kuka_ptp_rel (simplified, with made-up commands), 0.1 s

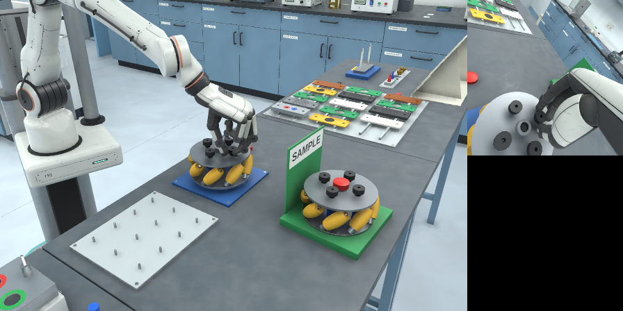R joints -28 17 98 21 40 -61, 584 376 110, 0 0 -100, 54 84 1, 16, tips 14 44 175, 35 87 179, 8 75 174, -14 60 80, -31 59 72. Torso joints 464. Camera 1399 -117 616, -75 45 -48, 53 85 -2

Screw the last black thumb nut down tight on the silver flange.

PTP_REL {A1 0.05, A2 0.07, A3 -0.06, A4 0.03, A5 0.05, A6 -0.07}
GRIP(36.9)
SET_middle({middle_x -0.1, middle_y 6.4, middle_z 0.4})
SET_little({little_x 0.8, little_y -2.3, little_z 5.5})
